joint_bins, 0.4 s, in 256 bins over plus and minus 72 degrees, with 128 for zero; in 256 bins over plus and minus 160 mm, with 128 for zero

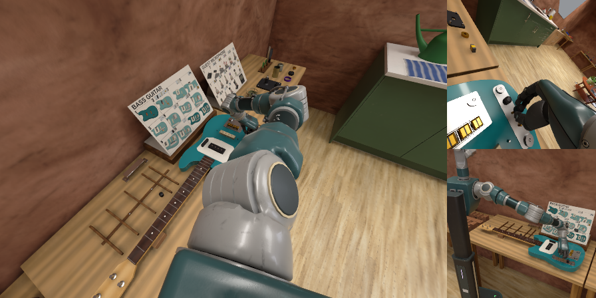R joints -47 70 19 65 61 -84 139, 106 -712 102, 0 -1 -100, -97 -25 0, 10, tips 15 34 124, 24 60 125, 7 60 125, -10 42 56, -22 42 51. Torso joints 857. Base. Head -74 53. Camera 70 -79 770, 16 -58 -80, -96 -27 0

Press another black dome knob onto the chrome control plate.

146 128 107 122 126 129 131 0 128 128 128 128 128 128 128 128 128 128 128 128 128 128 128 128 128 128 128 128 128
